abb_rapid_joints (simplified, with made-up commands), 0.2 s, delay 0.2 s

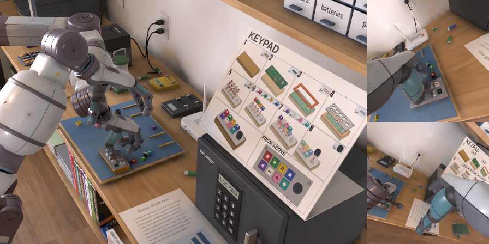R joints 12 78 68 122 88 -98 20, 498 -546 340, 0 0 -100, 100 0 0, 119, tips 21 -14 152, 30 130 154, 6 130 155. L joints 125 -15 -94 92 63 -103 119, 549 -374 57, -11 -3 -99, -96 -25 12, 8, tips 24 -38 133, 26 -79 135, 9 -54 90. Torso joints 279. Camera 243 -1536 1018, 34 75 -57, 92 -40 1
T_ROB_R: MoveAbsJ [11.8,77.7,68.2,121.7,88.3,-98.3,20.5], v10, fine, tool0;
T_ROB_R: g_MoveTo 119.0;
T_ROB_R: Set_thumb [21.3,-13.5,151.9];
T_ROB_R: Set_index [30.0,129.6,153.6];
T_ROB_R: Set_middle [5.7,130.2,154.5];
T_ROB_L: MoveAbsJ [125.3,-14.8,-93.5,92.3,63.0,-102.6,119.5], v10, fine, tool0;
T_ROB_L: g_MoveTo 7.8;
T_ROB_L: Set_thumb [24.2,-38.0,132.9];
T_ROB_L: Set_index [26.5,-78.6,134.9];
T_ROB_L: Set_middle [8.6,-53.9,89.8];
Set_torso [279.2];

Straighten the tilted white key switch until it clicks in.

T_ROB_L: MoveAbsJ [124.8,-14.6,-93.9,92.0,62.5,-102.0,119.2], v30, fine, tool0;
T_ROB_L: g_MoveTo 9.1;
T_ROB_L: Set_thumb [24.2,-37.2,133.0];
T_ROB_L: Set_index [26.5,-79.1,134.9];
T_ROB_L: Set_middle [8.6,-54.6,92.5];
